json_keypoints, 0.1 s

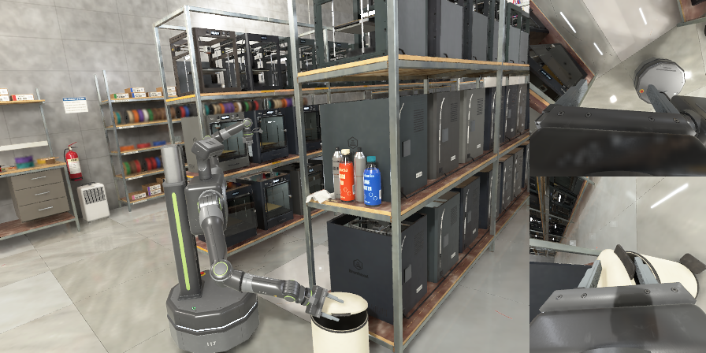R 578 -614 437, 86 -4 -51, -46 -47 -75, 60. L 319 485 959, 0 0 -100, 0 -100 0, 110. Camera 274 -1780 1250, 5 98 -20, 99 -8 -10
{"right": {"points": [474.3, -608.7, 497.9, 596.2, -594.8, 467.2, 559.1, -632.4, 407.1]}, "left": {"points": [319.3, 484.4, 1078.8, 319.5, 419.5, 958.7, 319.4, 549.5, 958.8]}}

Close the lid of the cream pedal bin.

{"right": {"points": [475.7, -613.7, 476.7, 598.0, -606.0, 445.2, 557.8, -636.4, 383.2]}, "left": {"points": [319.1, 484.6, 1078.6, 319.4, 419.7, 958.6, 319.3, 549.7, 958.7]}}
